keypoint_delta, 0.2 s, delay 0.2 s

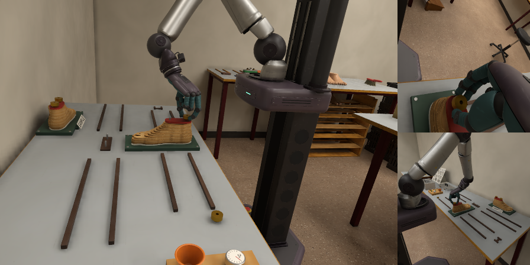R -12 271 870, 0 100 0, 90 0 -44, 20, tips 15 27 124, 24 63 125, 6 63 125, -10 40 66, -21 39 59. Base. Camera 378, 3 35 93, 100 -10 0

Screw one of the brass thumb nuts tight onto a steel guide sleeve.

R498500500519500497482500504t502518495i498489497m499489496r500500495l501500496 B500500500
